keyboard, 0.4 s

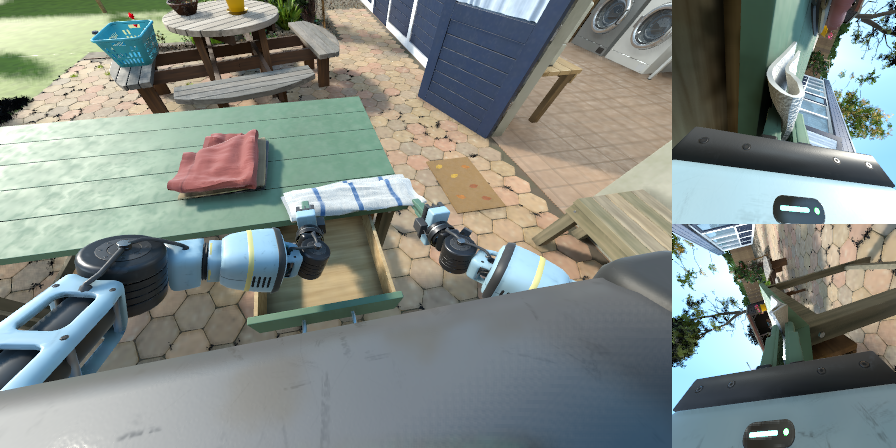R 244 524 440, -19 26 95, 5 97 -25, 6. L -90 516 423, -17 27 95, -5 -96 27, 8. Base. Head -10 55. Camera 1339, 0 82 57, 100 0 0

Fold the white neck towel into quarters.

R> d5 f2 s10 L> d6 f1 s10
